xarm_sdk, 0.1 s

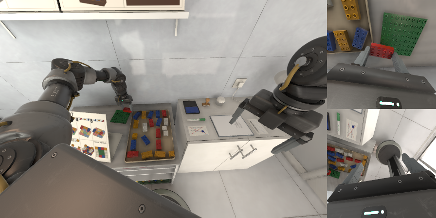R 381 -145 404, 0 0 -100, -51 -86 0, 110. L 551 521 71, 0 -1 -100, -18 98 -1, 62. Base. Camera 124 32 687, 63 27 -73, 39 -92 0
right.set_servo_cartesian([380.8, -145.1, 403.9, 180.0, 0.1, -30.4])
right.set_gripper_position(850)
left.set_servo_cartesian([550.6, 520.6, 71.4, -179.5, -0.2, -169.7])
left.set_gripper_position(483)
base.move(0.0, 0.0, 0.0)

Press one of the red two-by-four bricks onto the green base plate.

right.set_servo_cartesian([380.8, -145.3, 403.7, 180.0, 0.1, -30.4])
left.set_servo_cartesian([558.7, 543.2, 66.6, -180.1, 0.2, -165.3])
left.set_gripper_position(397)
